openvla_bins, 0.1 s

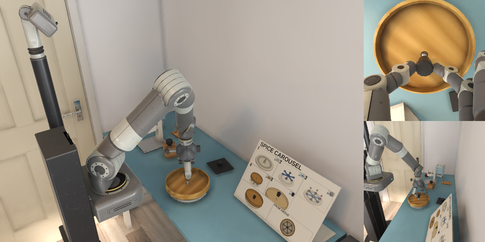R 28 252 1576, 5 88 48, -5 -47 88, 27, tips 0 -26 176, 30 101 174, 0 24 178, -30 96 176. Camera 1073, -5 -88 -47

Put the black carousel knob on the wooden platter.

127 129 129 128 128 128 21 128 128 128 128 128 128 128 128 128 128 128 128
